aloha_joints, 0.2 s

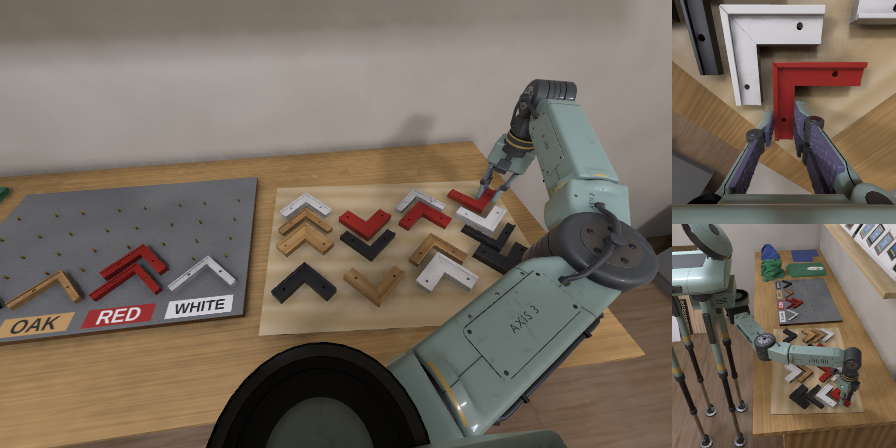R joints 73 94 -85 53 -90 96 -150, 689 -488 37, 0 0 -100, 77 64 0, 23. Torso joints 619. Base. Head -8 50. Camera 232 -11 524, 64 -9 -77, -14 -99 0
[1.276, 1.637, -1.483, 0.927, -1.570, 1.681, -2.614, 0.19, 0.619, 0.000, 0.000, 0.000, -0.141, 0.872]

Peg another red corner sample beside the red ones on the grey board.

[1.268, 1.667, -1.471, 0.910, -1.554, 1.710, -2.619, 0.11, 0.619, 0.000, 0.000, 0.000, -0.139, 0.871]
